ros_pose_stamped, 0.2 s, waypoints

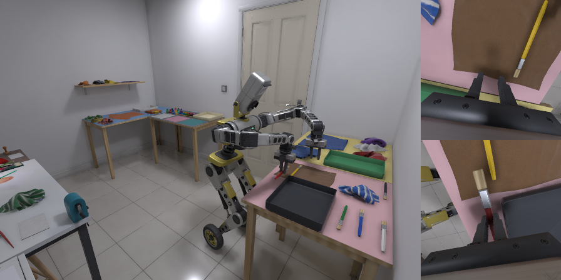R 385 -19 831, 0 -1 -100, 99 12 0, 13. L 458 246 860, 8 1 -100, -99 -12 -8, 33. Base. Camera 908 -1064 1429, -70 63 -34, 67 74 -2
right_pose: {position: {x: 0.3849, y: -0.0185, z: 0.8308}, orientation: {x: 0.662, y: 0.750, z: -0.004, w: 0.001}}
right_gripper: {position: 0.0125}
left_pose: {position: {x: 0.4578, y: 0.2461, z: 0.8600}, orientation: {x: -0.747, y: 0.663, z: -0.027, w: 0.031}}
left_gripper: {position: 0.0326}
base: {forward: 0.0000, left: 0.0000, turn_left: 0.000}

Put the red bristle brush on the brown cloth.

right_pose: {position: {x: 0.3963, y: 0.0345, z: 0.8294}, orientation: {x: 0.662, y: 0.750, z: -0.002, w: 0.001}}
right_gripper: {position: 0.0092}
left_pose: {position: {x: 0.5128, y: 0.2847, z: 0.8839}, orientation: {x: -0.746, y: 0.664, z: -0.027, w: 0.034}}
